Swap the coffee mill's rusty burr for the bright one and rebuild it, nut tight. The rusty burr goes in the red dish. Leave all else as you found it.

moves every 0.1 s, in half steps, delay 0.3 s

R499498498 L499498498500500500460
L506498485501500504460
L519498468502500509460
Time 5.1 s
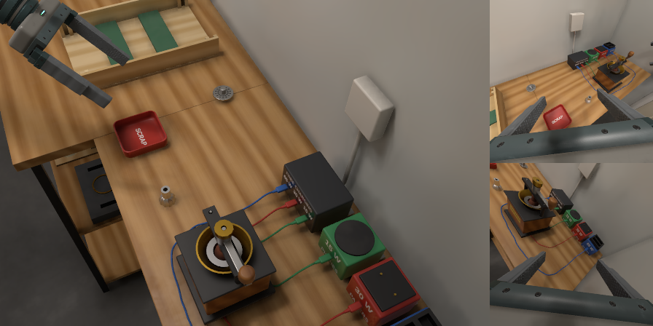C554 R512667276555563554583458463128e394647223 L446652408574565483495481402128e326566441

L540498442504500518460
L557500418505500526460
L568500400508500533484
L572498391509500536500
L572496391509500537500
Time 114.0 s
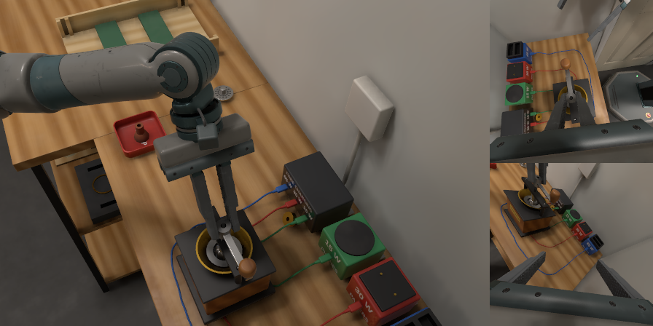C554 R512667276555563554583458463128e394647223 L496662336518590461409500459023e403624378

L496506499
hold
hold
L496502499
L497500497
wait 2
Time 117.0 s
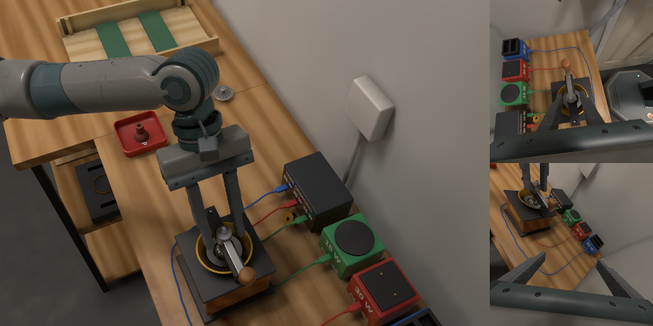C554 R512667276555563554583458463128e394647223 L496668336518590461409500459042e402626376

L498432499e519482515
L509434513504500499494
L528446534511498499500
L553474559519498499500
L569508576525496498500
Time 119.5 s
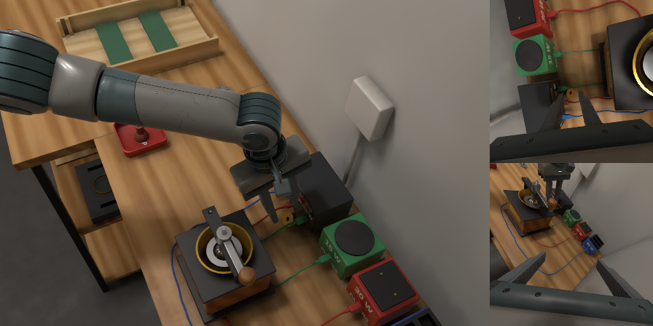C554 R512667276555563554583458463128e394647223 L524696365524597500412522458036e425611368

L504504501
L510510503
L512510501
L508506500
L504500499
hold
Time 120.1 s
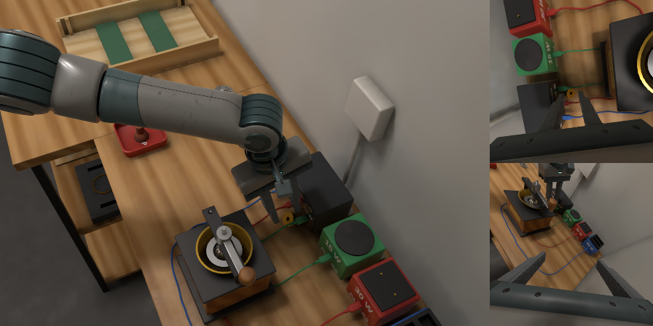C554 R512667276555563554583458463128e394647223 L525698365524597500412521458036e426610367

hold
hold
L496506501
L494514500
L494520500
L496518499
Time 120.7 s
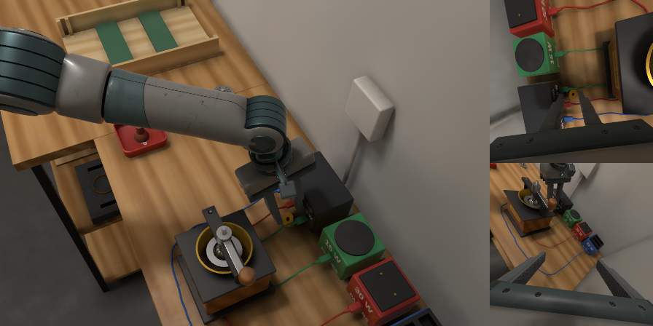C554 R512667276555563554583458463128e394647223 L527698365524597500412522458036e429608366

L498512499
hold
hold
hold
hold
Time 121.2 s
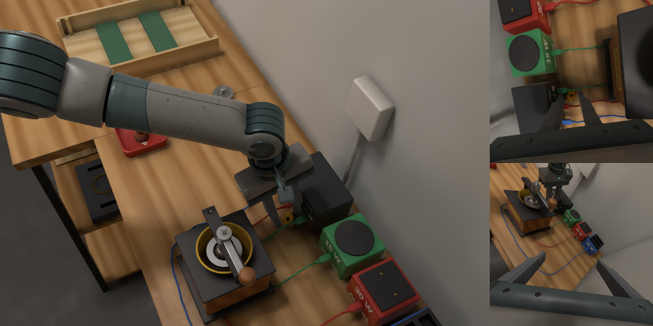C554 R512667276555563554583458463128e394647223 L526702365524597500412522458036e430607363

hold
hold
L496496501
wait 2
L492496498
L488496497502500501494
L485498496
L485500496
hold
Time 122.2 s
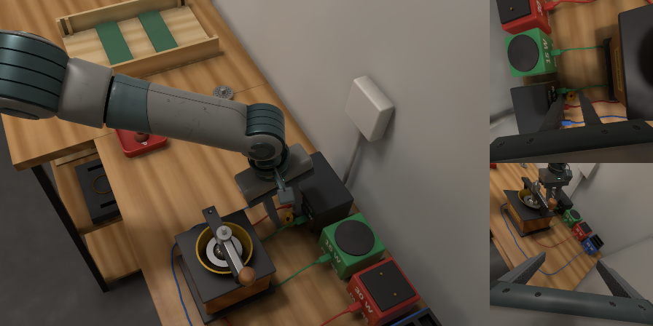C554 R512667276555563554583458463128e394647223 L526702365524597500412522458034e430607363

hold
hold
L496498501498498499493
hold
L494498498
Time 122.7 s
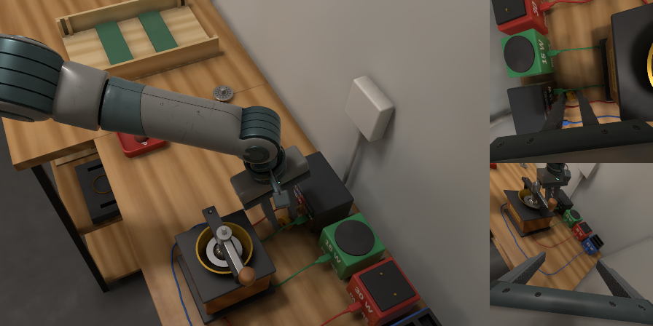C554 R512667276555563554583458463128e394647223 L525703364524597500412522459030e427610364

L496496499
hold
hold
L498496499500500500493
hold
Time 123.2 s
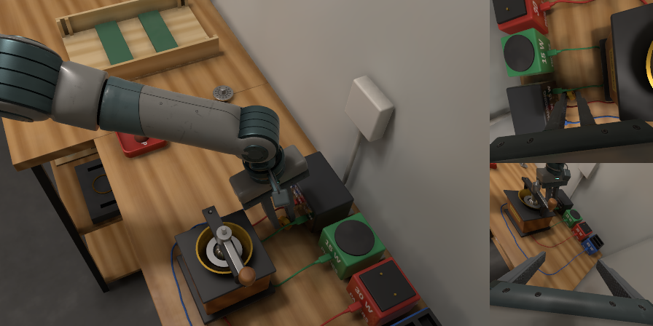C554 R512667276555563554583458463128e394647223 L524703364524597500412522458023e427610365

hold
hold
L496498499500500500484
hold
hold
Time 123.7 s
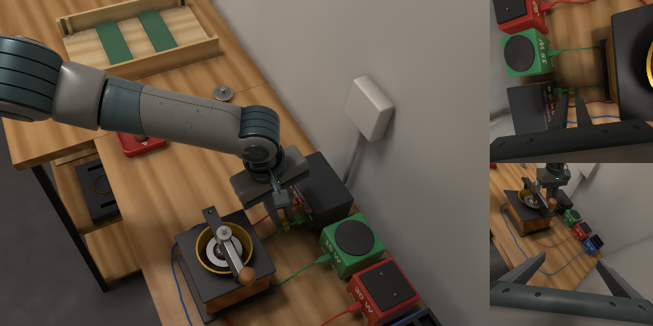C554 R512667276555563554583458463128e394647223 L524703364524597500412522458016e427610365

hold
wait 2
L492496500
L486492498
L485486502
L489478503
